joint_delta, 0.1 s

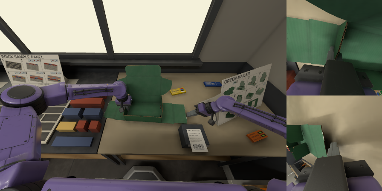R joints 107 76 48 104 -41 -53 21, 478 -293 825, 16 56 -81, 2 -82 -57, 0. L joints 99 36 63 97 -63 -73 73, 512 124 823, 3 -10 -99, -8 -99 10, 6. Torso joints 714. Base. Head 2 50. Camera 125 2 1426, 65 2 -76, 3 -100 0

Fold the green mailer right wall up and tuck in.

R488491516509551520470501 L494496499494496504498494 B500500500 E500500
